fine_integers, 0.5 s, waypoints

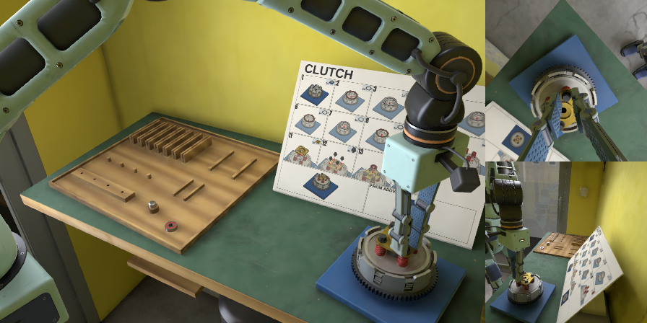R 526 -370 130, 0 0 -100, -95 31 0, 18. Base. Camera 8 -545 610, 59 60 -54, 69 -72 -6
52586,-36987,13040,18449,-25375,30,1820,0,0,0

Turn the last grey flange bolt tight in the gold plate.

52601,-36992,13027,24860,-19143,38,1823,-11,7,-5
